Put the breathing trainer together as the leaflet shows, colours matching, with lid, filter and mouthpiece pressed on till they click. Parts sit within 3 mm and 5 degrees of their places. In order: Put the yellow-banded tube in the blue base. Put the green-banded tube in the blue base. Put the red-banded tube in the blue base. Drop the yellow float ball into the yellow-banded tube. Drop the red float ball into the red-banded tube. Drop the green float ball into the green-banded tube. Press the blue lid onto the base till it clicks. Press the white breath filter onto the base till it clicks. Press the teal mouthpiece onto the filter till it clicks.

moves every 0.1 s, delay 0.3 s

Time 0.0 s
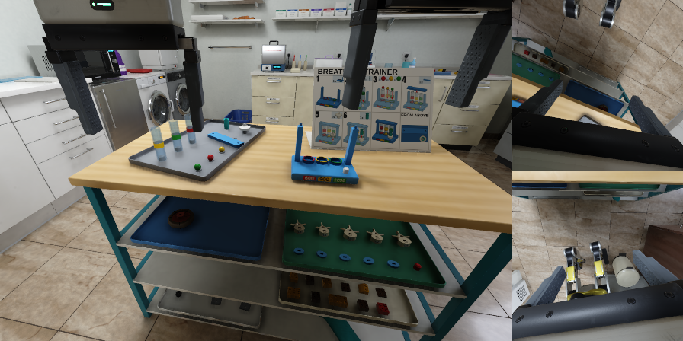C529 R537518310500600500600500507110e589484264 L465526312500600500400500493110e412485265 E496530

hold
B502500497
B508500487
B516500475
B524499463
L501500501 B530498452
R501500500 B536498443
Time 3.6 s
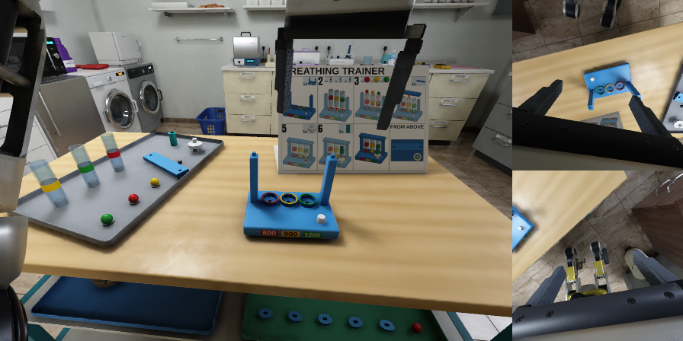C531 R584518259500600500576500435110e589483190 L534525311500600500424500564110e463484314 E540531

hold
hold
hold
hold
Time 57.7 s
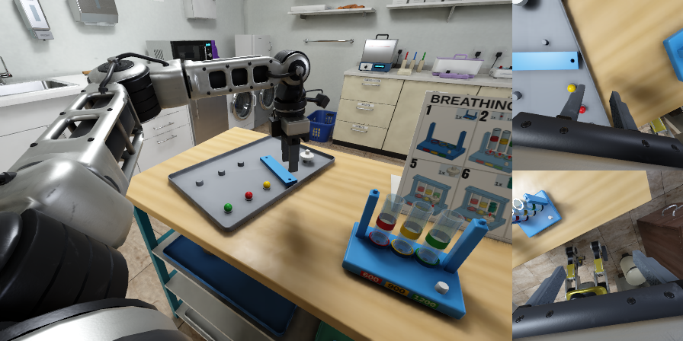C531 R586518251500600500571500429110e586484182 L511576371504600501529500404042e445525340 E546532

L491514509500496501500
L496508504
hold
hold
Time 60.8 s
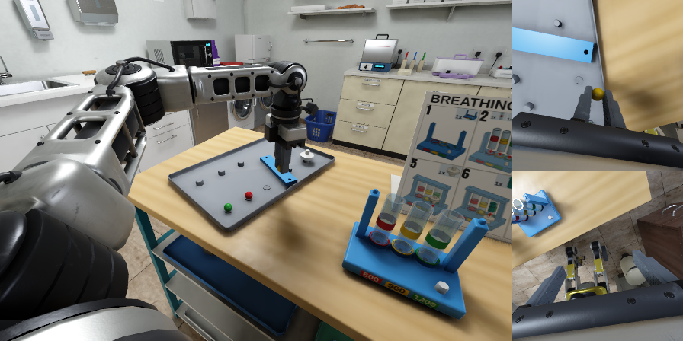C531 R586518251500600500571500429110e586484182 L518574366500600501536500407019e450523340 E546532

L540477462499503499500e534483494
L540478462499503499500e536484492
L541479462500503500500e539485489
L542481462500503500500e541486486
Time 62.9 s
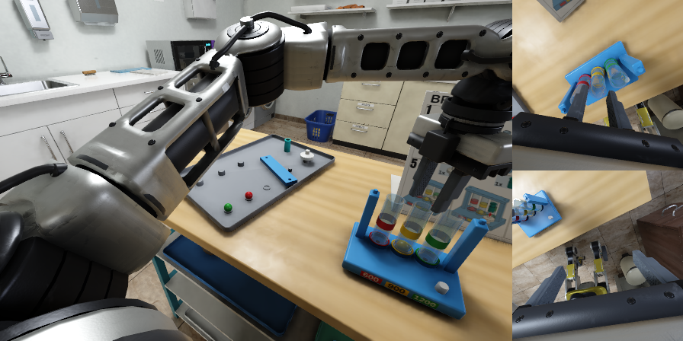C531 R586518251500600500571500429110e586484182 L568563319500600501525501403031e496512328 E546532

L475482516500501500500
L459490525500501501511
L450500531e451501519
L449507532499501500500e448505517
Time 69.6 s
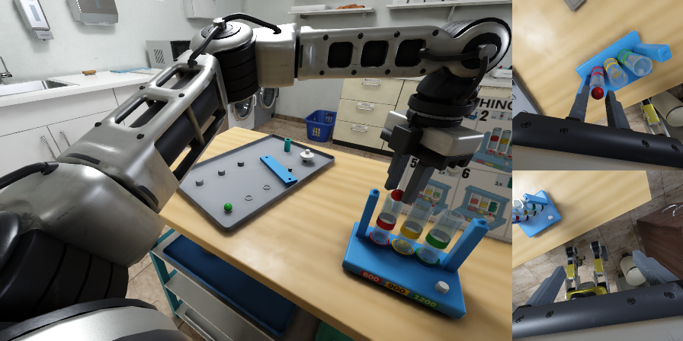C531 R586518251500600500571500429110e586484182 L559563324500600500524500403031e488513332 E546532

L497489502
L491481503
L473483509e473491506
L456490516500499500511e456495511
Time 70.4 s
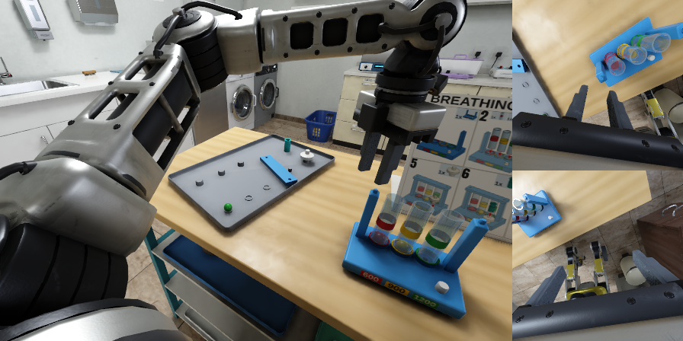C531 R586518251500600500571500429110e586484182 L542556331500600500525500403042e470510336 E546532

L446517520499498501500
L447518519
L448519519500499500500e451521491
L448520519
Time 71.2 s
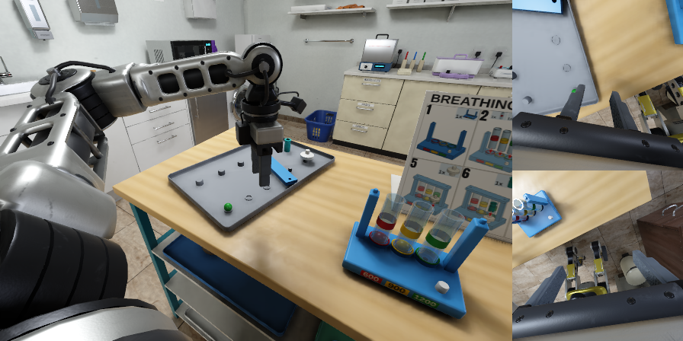C531 R586518251500600500571500429110e586483182 L494571348501600500529500404042e425529333 E546532

L482518507
L491515503
L497508501
L499502500
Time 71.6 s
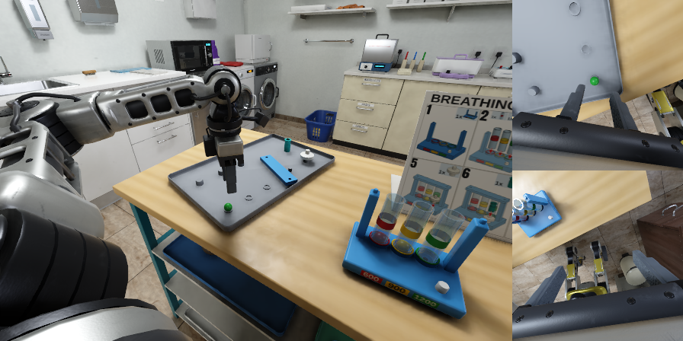C531 R586518251500600500571500429110e586483182 L480581353501600500529500404042e414537327 E546532

L500500500500499500500
hold
hold
L501510500
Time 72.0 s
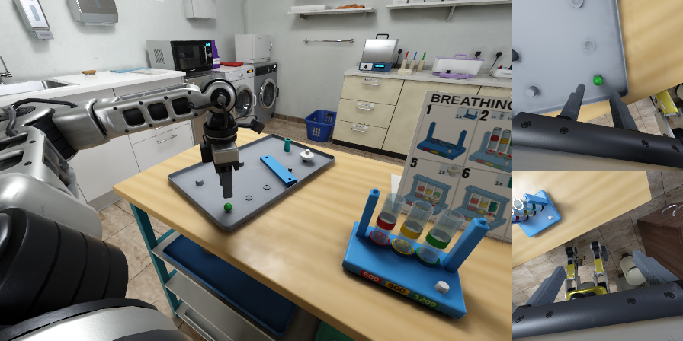C531 R586518251500600500571500429110e586483182 L479582353500600500529500404042e413538326 E546532

L501520500
L500525500500501501500
L500525500
L501520500
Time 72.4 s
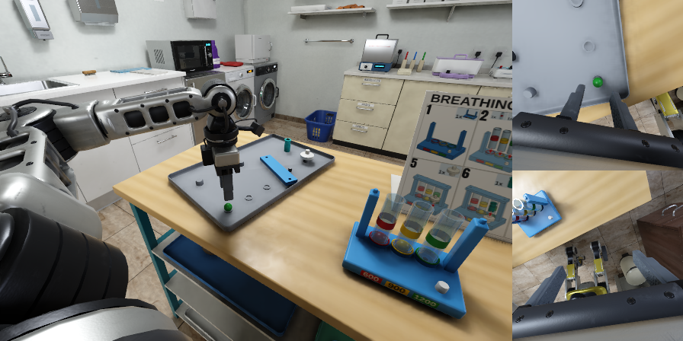C531 R586518251500600500571500429110e586483182 L480588353500600500530500404042e413538326 E546532

L500513500
L500506500
hold
hold
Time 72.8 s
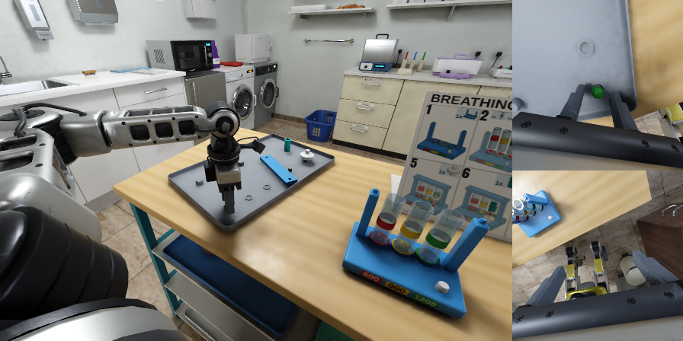C531 R586518251500600500571500429110e586483182 L480596353499600500529500404042e413539326 E546532

L500500500500500499467
hold
hold
hold
hold
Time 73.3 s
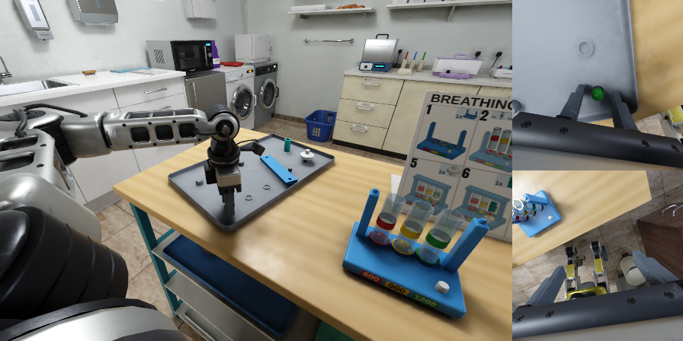C531 R586518251500600500571500429110e586483182 L480596353500600500529500404020e413539326 E546532

hold
L501487500
L504474499
L516465493
L529462488500500501500e523481515
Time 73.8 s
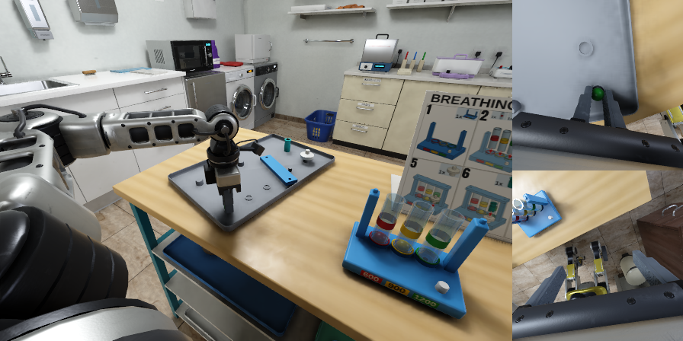C531 R586518251500600500571500429110e586483182 L480594353500600500529500404019e413539326 E546532

L541465483e532474519
L548470481500501500500e540471519
L551475479
L553477478
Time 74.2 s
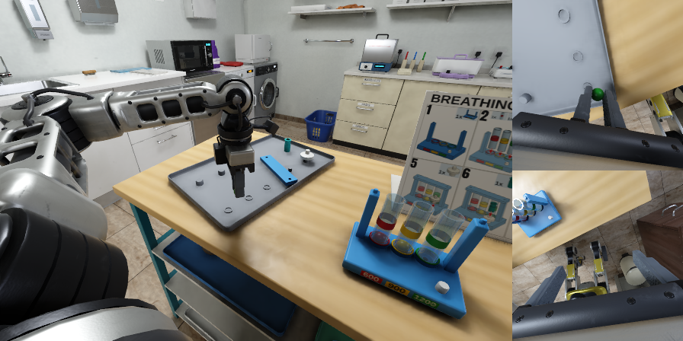C531 R586518251500600500571500429110e586483182 L495576347499600500529500404019e422532332 E546532

L553478479
L553479479500501500500
L553480478
L554481478500501499500e553479495
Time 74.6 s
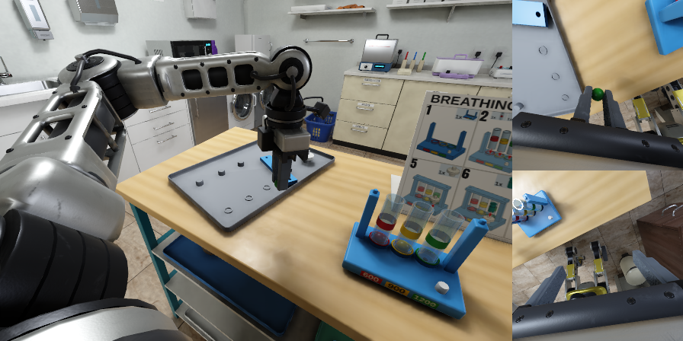C531 R586518251500600500571500429110e586484182 L518566338499600500528500404019e444520338 E546532

L554482478500501499500e553480490
L554483478500501499500
L555485478500501499500
L555488478
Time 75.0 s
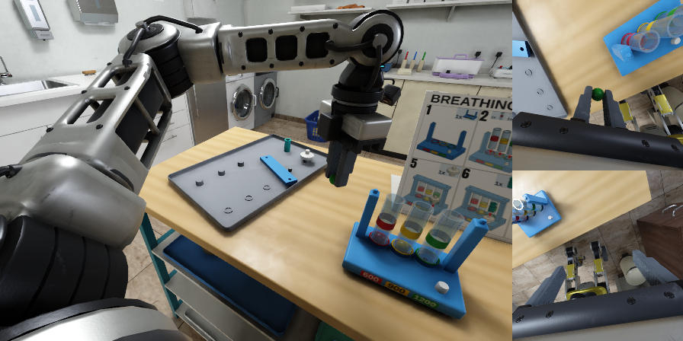C531 R586518251500600500571500429110e586483182 L542558328499600500526500403019e468511336 E546532

L554493478500501500500
L551499479
L539511485
L525521491501501499500
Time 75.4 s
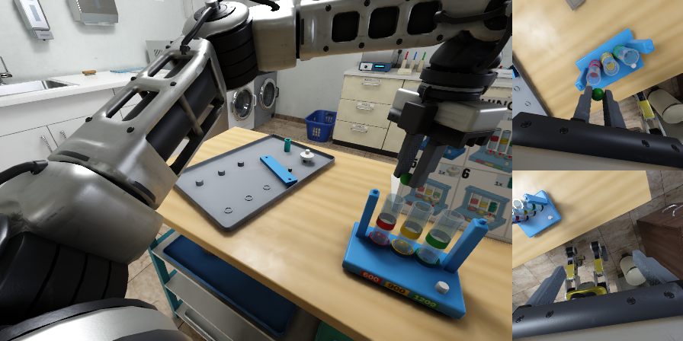C531 R586518251500600500571500429110e586483182 L564553319499600500525500403019e493508327 E546532

L511522497
L503518500
L500510501
L499503501
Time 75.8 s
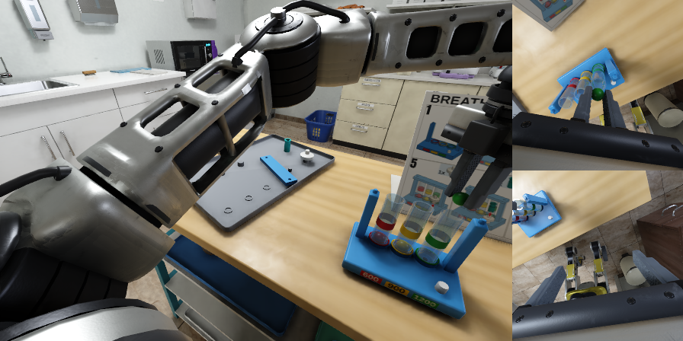C531 R586518251500600500571500429110e586483182 L576561314499600500524500403019e505512321 E546532

hold
hold
L500500500500500500512
hold
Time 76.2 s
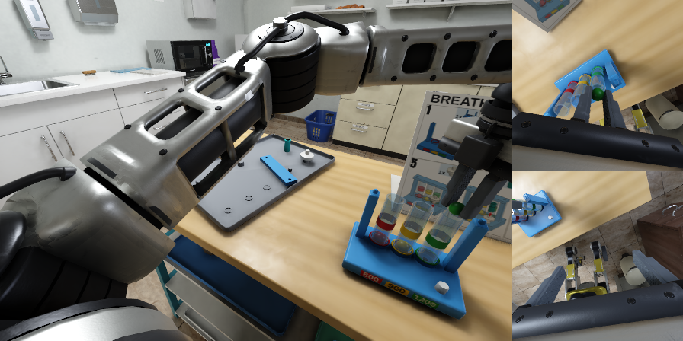C531 R586518251500600500571500429110e586484182 L576563314500600500524500403019e505513322 E546532

hold
hold
L500498501
L498490503500498499500
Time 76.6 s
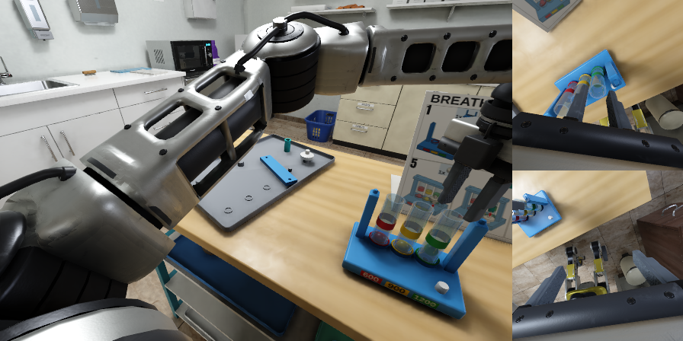C531 R586518251500600500571500429110e586484182 L576563314500600500524500403031e505513322 E546532

L494481508500495499500
L483482524501490498500
L473488539501484497531e467491518
L468497546501478496500
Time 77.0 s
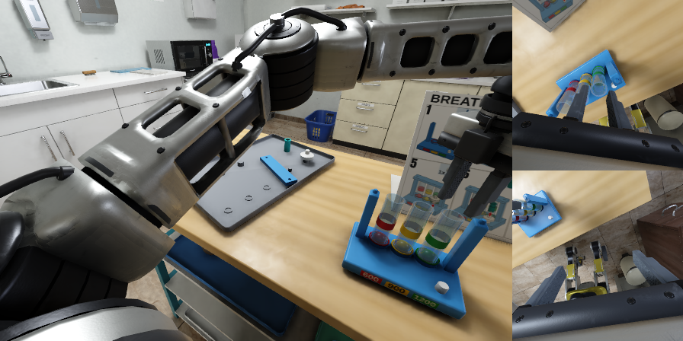C531 R586518251500600500571500429110e586484182 L574557317501600501530500404031e503511322 E546532

L467503547502475496500
L467507547503474496500
L468509546504472496500
L469510545504472496500
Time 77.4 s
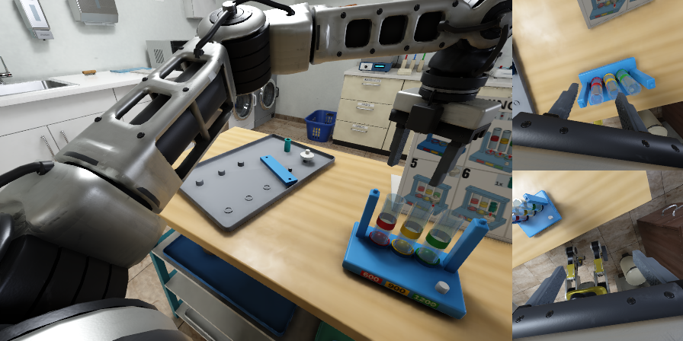C531 R586518251500600500571500429110e586484182 L562556335506600504556500417062e487509331 E546532

L470511543505472497500
L471512542505472498500
L471512542505472498500e480502504
L469513543506472499500
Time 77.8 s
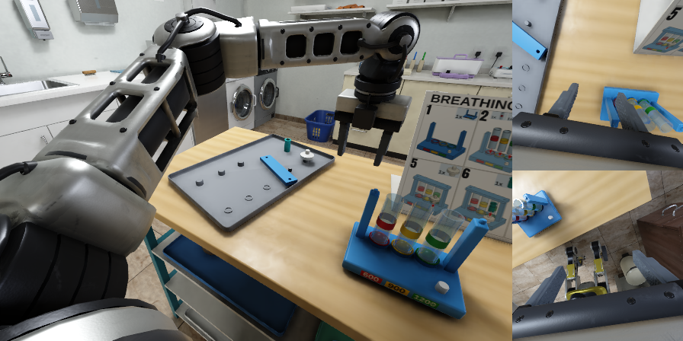C531 R586518251500600500571500429110e586483182 L548561355508599513586500449062e472511336 E546532

L469513543506472499500
L468515544506472500500
L466516545506473500500
L466516544505475500500
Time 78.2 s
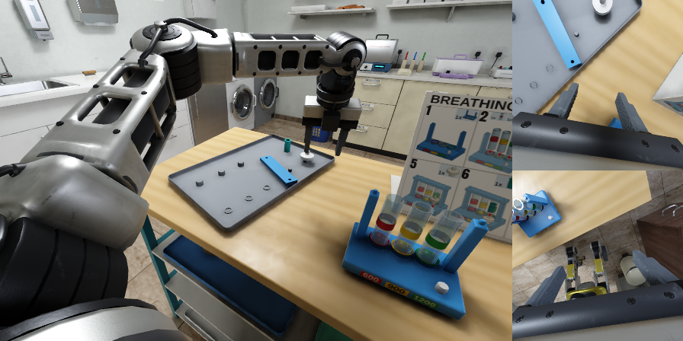C531 R586518251500600500571500429110e586484182 L532567377501597525600500495062e464514338 E546532

L468517542504478501500
L473517535504483502500
L480517527503488501500
L487516517502492501500
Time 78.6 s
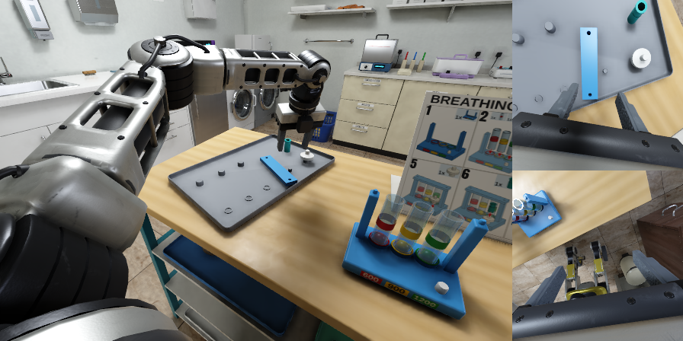C531 R586518251500600500571500429110e586484182 L519574394492595529596500529062e463519340 E546532

L494514509501495501500
L498508503
hold
hold
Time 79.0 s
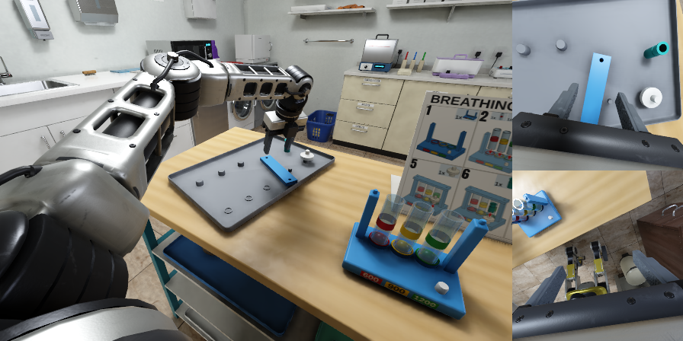C531 R586518251500600500571500429110e586484182 L512582403485594530591500542062e464523341 E546532

hold
L501511500
L501522499501500499500e500504501
L501528499
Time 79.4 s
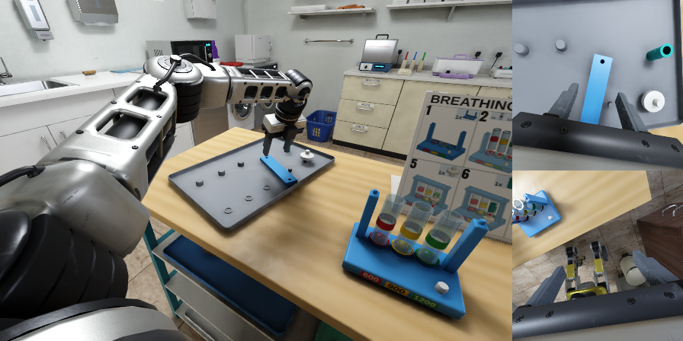C531 R586518251500600500571500429110e586484182 L513582403486594531591500542062e464523341 E546532

L501527499
L500522500
L500514500
L500507500
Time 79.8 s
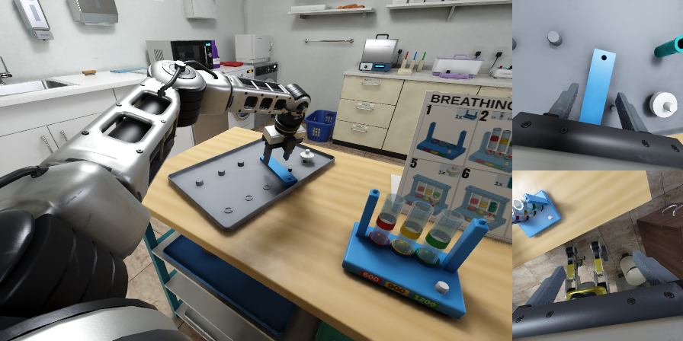C531 R586518251500600500571500429110e586484182 L513593402486594531591499542062e465526342 E546532

hold
hold
L500500500500500500465
hold
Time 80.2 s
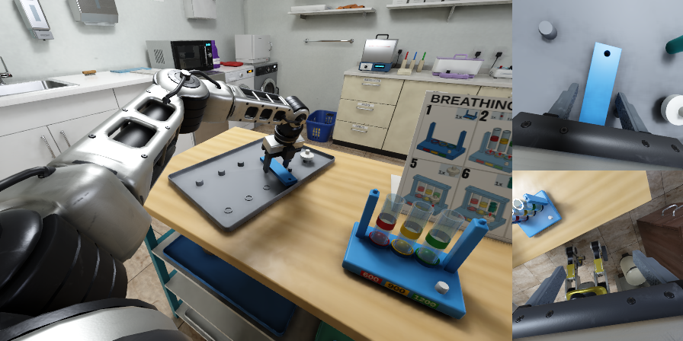C531 R586518251500600500571500429110e586484182 L513597402486594531591499542062e465528342 E546532

hold
hold
hold
hold
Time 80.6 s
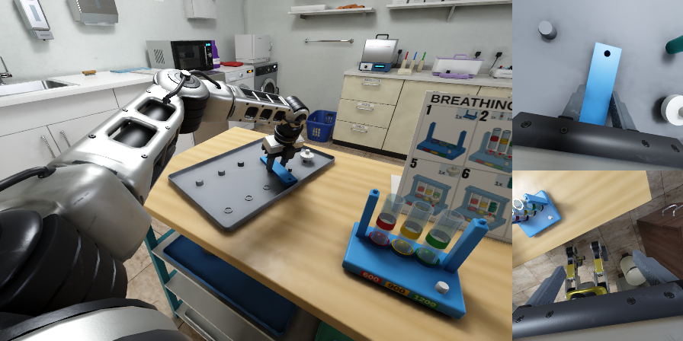C531 R586518251500600500571500429110e586483182 L513597402486594531591499542039e465528342 E546532

L501487499500502500500
L503473497500505500500
L511463486500514500500
L519460474500523501500
L524465468500528501500
L526473466499530500500
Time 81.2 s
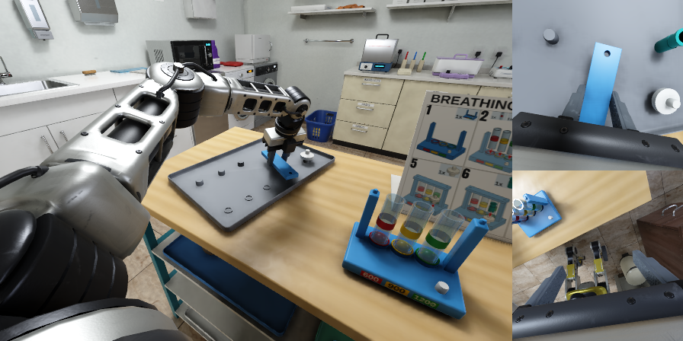C531 R586518251500600500571500429110e586484182 L516584398491594534596499527039e462523341 E546532

L526479466499531500500
L525482466500531500500
L524484467500530500500e496492497
L523485469499530500500e498492497
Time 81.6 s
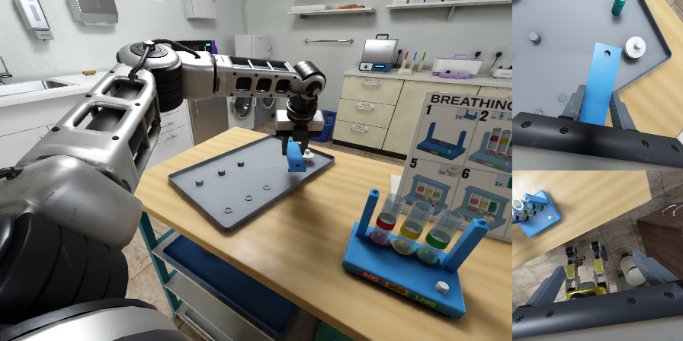C531 R586518251500600500571500429110e586484182 L528572383507594534598500481039e457518339 E546532

L523486469499530500500
L522486469500530500500
L522487469500531500500
L522487468499531500500
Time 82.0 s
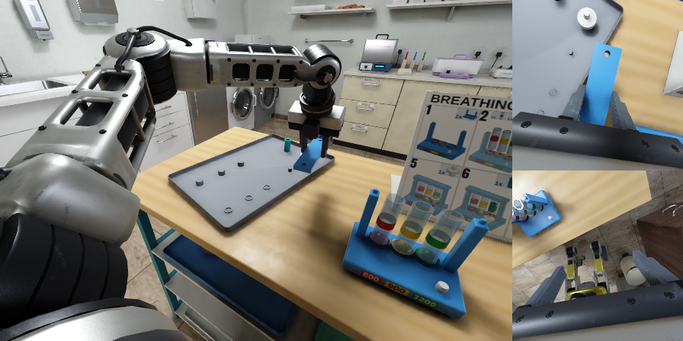C531 R586518251500600500571500429110e586484182 L537566370519594528582500443039e456515338 E546532

L522488467499531500500
L521488467500530500500
L521488467500530500500
L522488466500531500500e517496498
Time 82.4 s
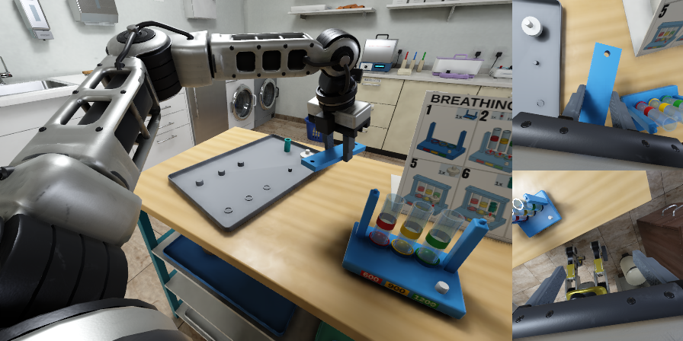C531 R586518251500600500571500429110e586483182 L546561356530594516547500412039e458514338 E546532

L523489464500531500500e520495497
L524490461500530500500e524497497
L526492458499530500500e529500496
L527495457499529499500e532500494
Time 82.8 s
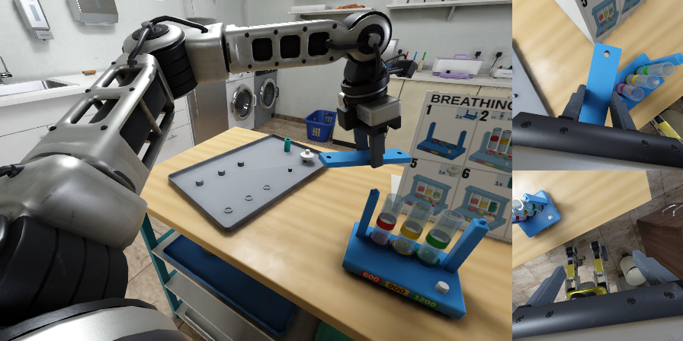C531 R586518251500600500571500429110e586483182 L556555341534594501501501400039e466512337 E546532

L524504461500525500500e529503494
L519511469500519500500e524505495
L511516483500511499500
L503516494500505499500
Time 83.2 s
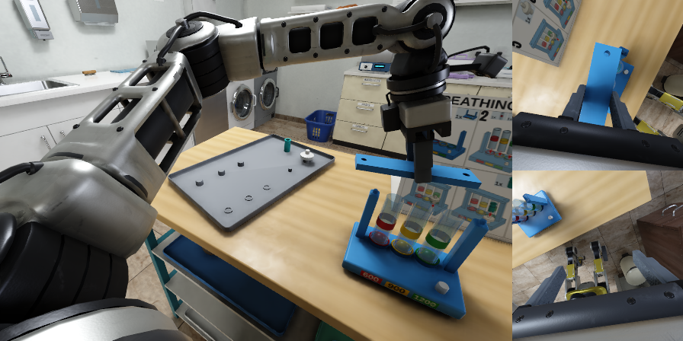C531 R586518251500600500571500429110e586484182 L569555320530594485456500410039e479513335 E546532

L500510499
hold
hold
hold
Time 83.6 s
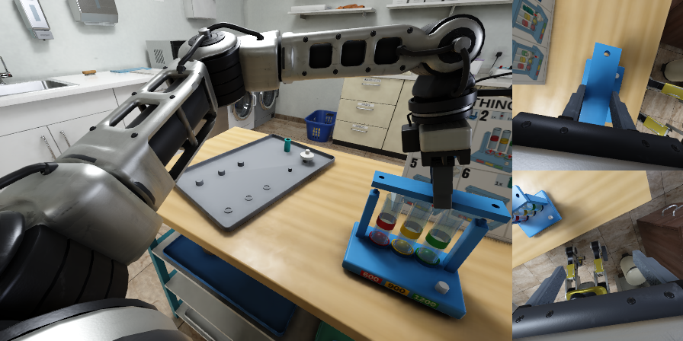C531 R586518251500600500571500429110e586483182 L571560317530594483449501414039e483515335 E546532

hold
L499502501500501501500
L498504501
L499506500
L499505500
L500505500
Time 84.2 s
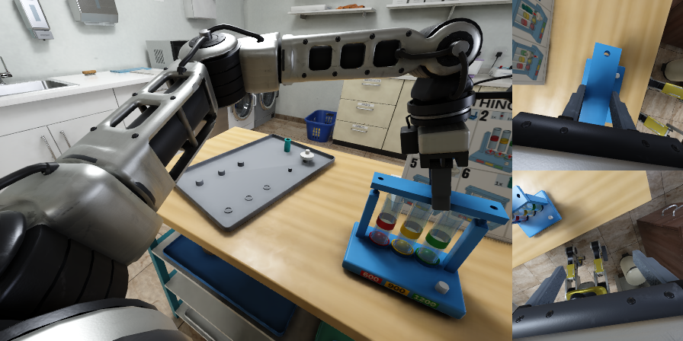C531 R586518251500600500571500429110e586483182 L570561318529594483448500414039e483516335 E546532

L500505500
L500505500
L500505500
L500505500
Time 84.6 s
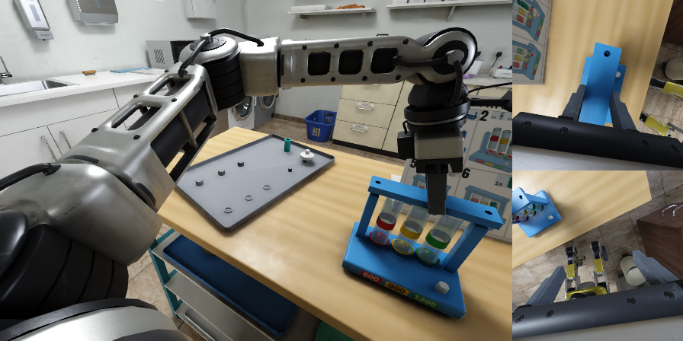C531 R586518251500600500571500429110e586483182 L570563318529594483448500414039e483517336 E546532

L500505501
L500507501
L500509501
L500511501500500501500
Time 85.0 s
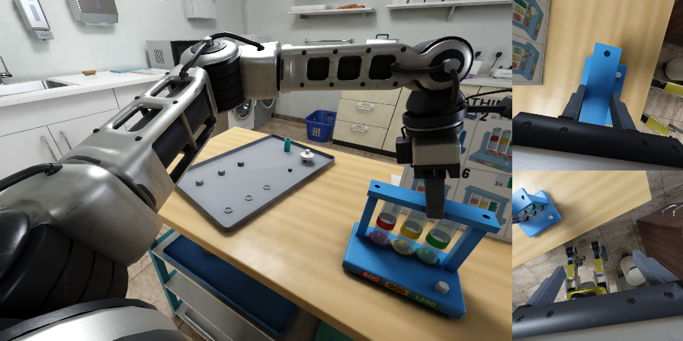C531 R586518251500600500571500429110e586484182 L570564318530594482449500414039e483518336 E546532

L500513501
L500501501500500500500
hold
hold
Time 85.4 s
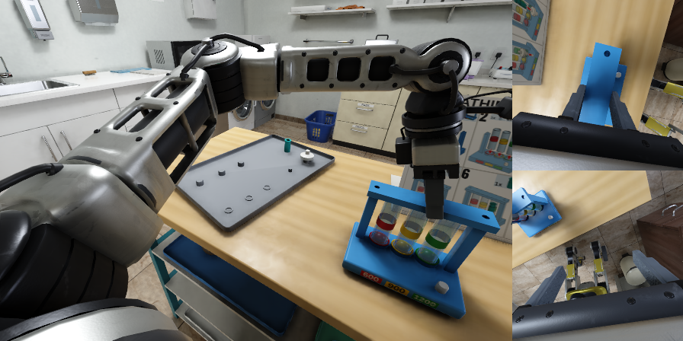C531 R586518251500600500571500429110e587484182 L570565318530594482449500414039e483518336 E546532

hold
hold
hold
L500500501500500501513
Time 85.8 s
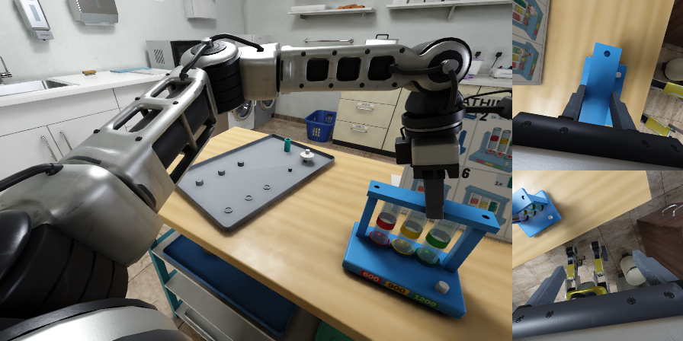C531 R586518251500600500571500429110e586484182 L570565318530594482449500414039e482518336 E546532

hold
hold
L500500499
L500498499
L500488500
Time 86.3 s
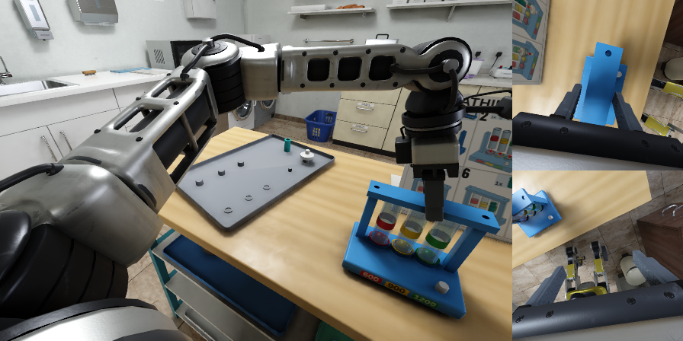C531 R586518251500600500571500429110e586483182 L570565318529594482449499414052e483518336 E546532

L499477504500499499500
L493475522499494498500
L488480542499489497516
L485491553498486496500
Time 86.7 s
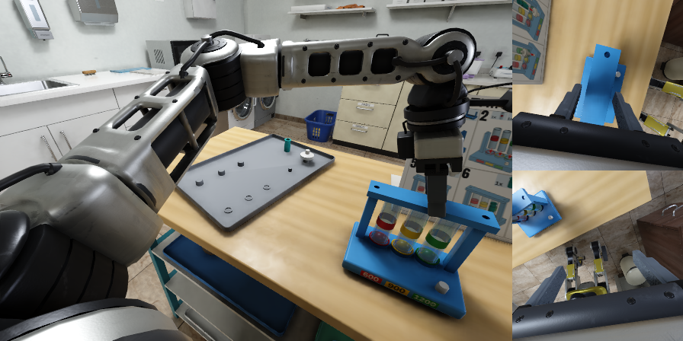C531 R586518251500600500571500429110e586483182 L570558320530594482450500413052e482516335 E546532

L484500557498484495500
L483506559498482495500
L484510559499480494500e477509506
L484512559500479493500e478509505
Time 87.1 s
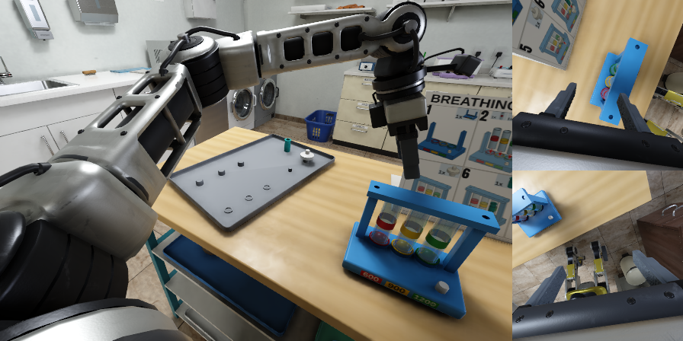C531 R586518251500600500571500429110e586484182 L563555344540591488471500404068e472518338 E546532

L484512559500478493500e481510504
L483514560500478493500e485509503
L483514559501479493500e489510503
L483514559502479494500
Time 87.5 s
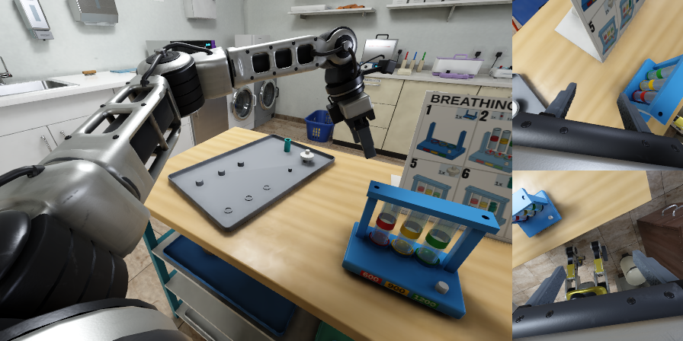C531 R586518251500600500571500429110e586484182 L555560370551586501504500400068e463522341 E546532

L483515558502480494500
L484516557502482494500
L485516554503484495500
L487516545503487496500
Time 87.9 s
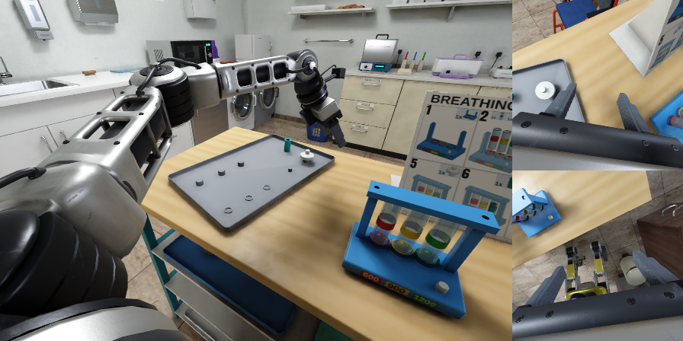C531 R586518251500600500571500429110e586484182 L547567396555581520534500406068e460527342 E546532

L490516535502491497500
L494515523501494499500
L497513512501497499500
L499507505
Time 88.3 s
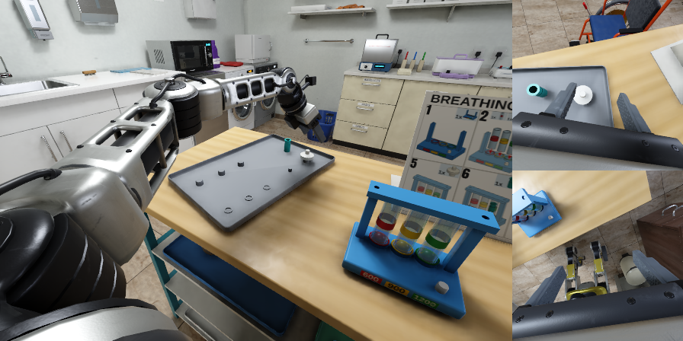C531 R586518251500600500571500429110e586484182 L542574415555577532550500413068e464533342 E546532

L500502502500499500500
hold
hold
L500512498
